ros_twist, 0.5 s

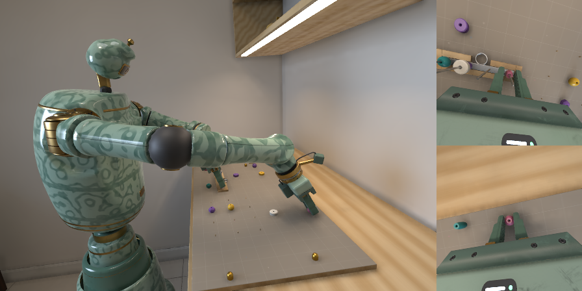R 715 -256 28, 48 2 -88, 5 -100 0, 19. L 468 -40 39, 32 2 -95, 4 -100 0, 22. Base. Camera 443 -843 391, 3 97 -25, 100 -5 -8

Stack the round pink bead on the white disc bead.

right_twist: {linear: {x: -0.043, y: 0.050, z: 0.071}, angular: {x: 0.00, y: 0.00, z: 0.00}}
right_gripper: {position: 0.014}
left_twist: {linear: {x: -0.085, y: 0.077, z: 0.095}, angular: {x: 0.00, y: -0.03, z: 0.00}}
left_gripper: {position: 0.022}
cmd_vel: {linear: {x: 0.000, y: 0.000}, angular: {z: 0.000}}
